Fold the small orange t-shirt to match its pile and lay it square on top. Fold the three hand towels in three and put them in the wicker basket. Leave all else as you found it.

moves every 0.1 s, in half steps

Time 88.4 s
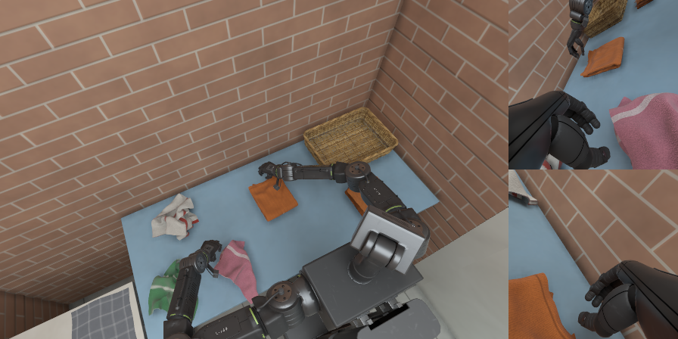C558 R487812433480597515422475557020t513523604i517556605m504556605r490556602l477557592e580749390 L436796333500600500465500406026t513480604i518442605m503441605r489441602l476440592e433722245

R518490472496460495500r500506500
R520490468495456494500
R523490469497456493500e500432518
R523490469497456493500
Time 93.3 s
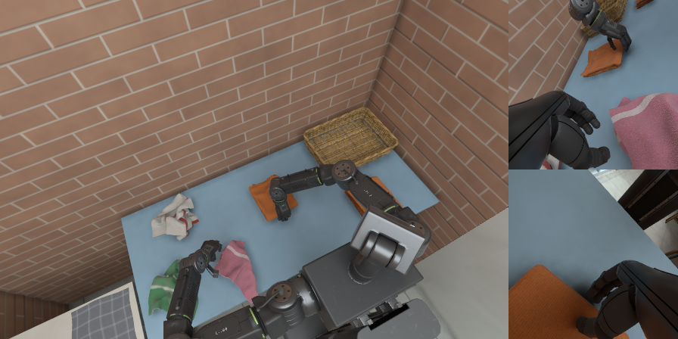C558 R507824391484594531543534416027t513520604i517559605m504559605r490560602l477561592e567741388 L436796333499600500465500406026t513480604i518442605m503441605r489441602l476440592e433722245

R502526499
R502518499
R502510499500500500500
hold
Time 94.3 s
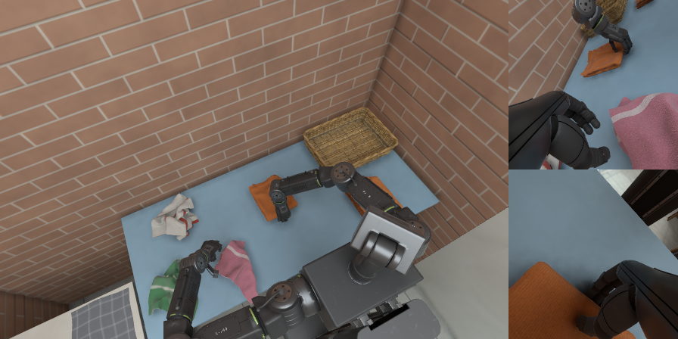C558 R507827391483593533542537417022t513522604i517556605m504556605r490556602l477558592e566743387 L436796333499600500465500406026t513480604i518442605m503441605r489441602l476440592e433722245

R498506505518500509500t500503500i500497500m500495500r500495500l500495500
R499506507518500509500t500503500i500497500m500495500r500495500l500495500
R501506506516500510500i500497501m500495500r500495500l500495500
R500506504t500503500i500498501m500495500r500495500l500495500
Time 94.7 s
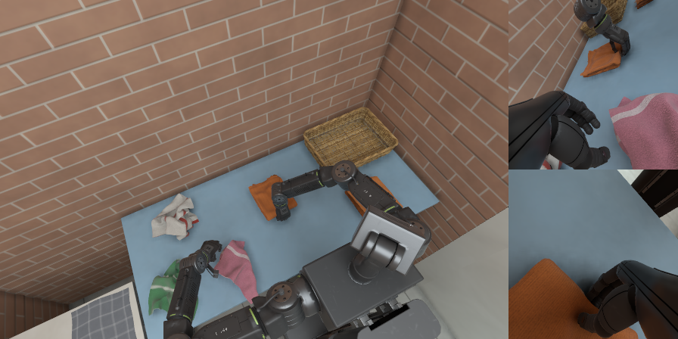C558 R507828392479588542540547421013t513525604i517551605m504550605r490551602l477552592e567741388 L436796333499600500465500406026t513480604i518442605m503441605r489441602l476440592e433722245

R501504502506500504500t499503500i500497501m500495500r500495500l500495500
Rt500504500i500496500m500495500r500495500l500495500
Rt500504500i500496500m500495500r500495500l500495500
Rt500505500i500495500m500494500r500495500l500495500
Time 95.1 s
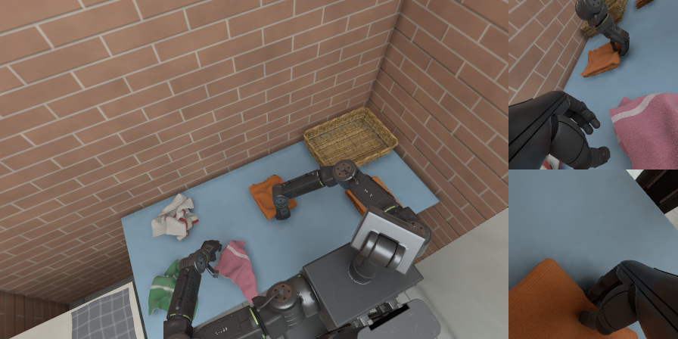C558 R506828393477587545539550423006t513527604i517546605m504545606r490545602l477546592e568741388 L436796333500600500465500406026t513480604i518442605m503441605r489441602l476440592e433722245

Rt500505500i500495500m500494499r500494500l500494500
Rt500506500i500495499m500494499r500494500
Rt500508499i500494498
Rt501512497i500494498m500496498
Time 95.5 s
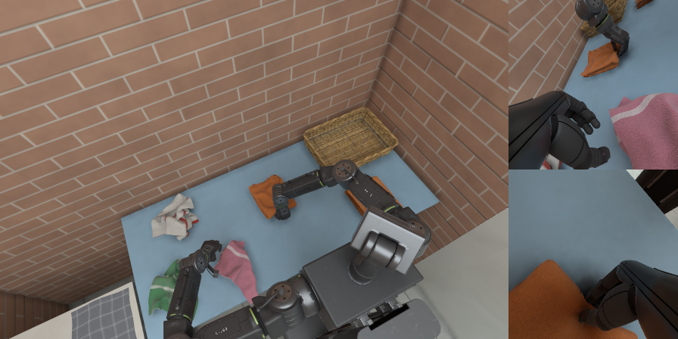C558 R506828393477587545539550423002t512528606i517543605m503542607r489539603l476540592e568741389 L436796333499600500465500406026t513480604i518442605m503441605r489441602l476440592e433722245

Rt503527488i499486494m501491495
Rt505539477i498479489m502487492
Rt506541474i498477487m502486492
Ri498477487
hold
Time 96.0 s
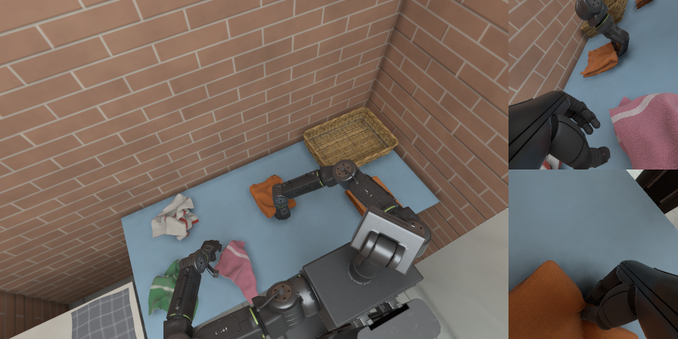C558 R506828393477587545539550423000t513531605i518542606m503540606r490538602l477540592e568741389 L436796333499600500465500406026t513480604i518442605m503441605r489441602l476440592e433722245

hold
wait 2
R503492501
R501478502
R500460504501498502500i497476487e505466511
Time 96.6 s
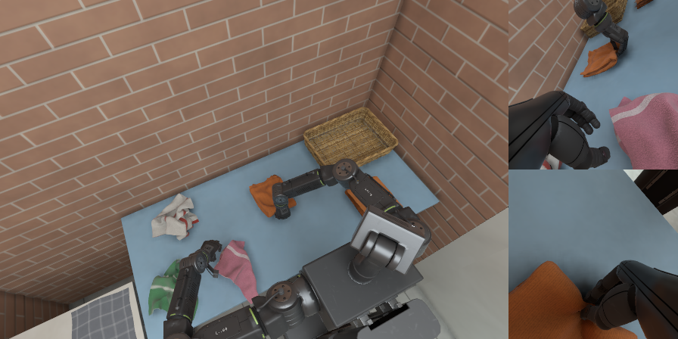C558 R506826393477587545539550423000t513532605i518542606m503540606r490538602l477540592e568740389 L436796333500600500465500406026t513480604i518442605m503441605r489441602l476440592e433722245

R500448504503498501500e503456512
R501440506t506539475
R501438506503500501500t506540475
R499436507
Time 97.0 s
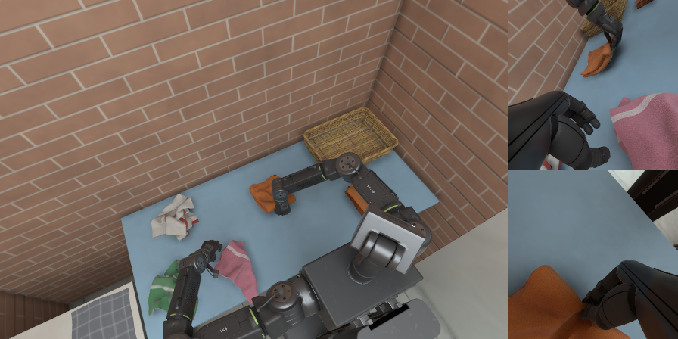C558 R506815394476586546539551424000t513532605i518542606m503540606r489538602l477540592e569733391 L436796333500600500465500406026t513480604i518442605m503441605r489441602l476440592e433722245

R497436508m502487492
R497436508501502502500
R498436510
R497440508503504501500m502486492e504458505 Le502500499
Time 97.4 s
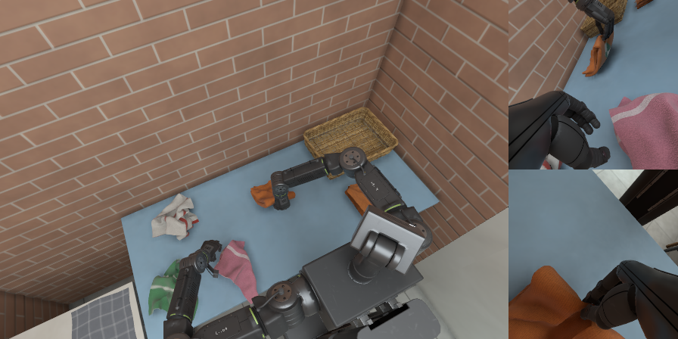C558 R505804396476585546538552424000t513532605i518543606m503540606r489538602l477540592e571727393 L436796333500600500465500406026t513480604i518442605m503441605r489441602l476440592e433722245

R499446507e504462503
R499456507e503468501
R501468506500502500500
R502482504
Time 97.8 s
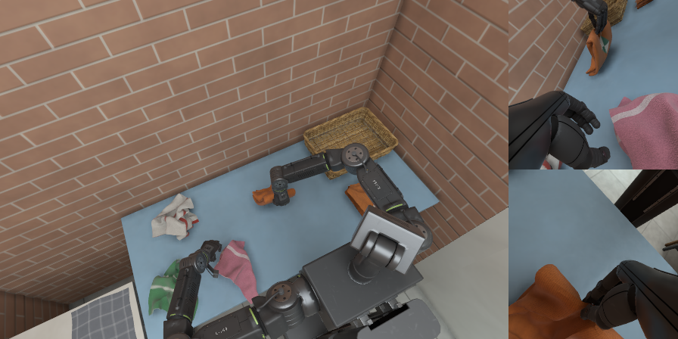C558 R505797397477585547537553424000t513532605i518543606m503540606r490538602l477540592e572722393 L436796333500600500465500406026t513480604i518442605m503441605r489441602l476440592e433722245

hold
R502498499
hold
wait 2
R504486498501502502500
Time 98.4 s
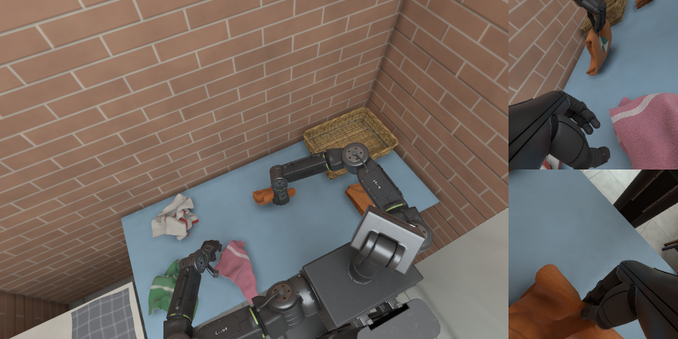C558 R504796397477585547537553424000t513532605i518543606m503540606r489538602l477540592e572721393 L436796333500600500465500406026t513480604i518442605m503441605r489441602l476440592e433722245

R505470497501504502500
R507448497500508500500
R511432495500512500500e511444499
R512426497500514500500e512434497
